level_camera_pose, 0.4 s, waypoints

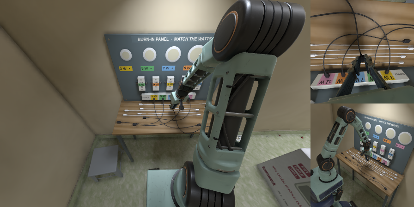R 133 588 524, -10 95 30, -95 -1 -31, 16. Base. Camera 684, 0 72 69, 100 0 0
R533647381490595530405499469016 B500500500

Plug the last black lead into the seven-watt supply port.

R535650396498593536400500494008
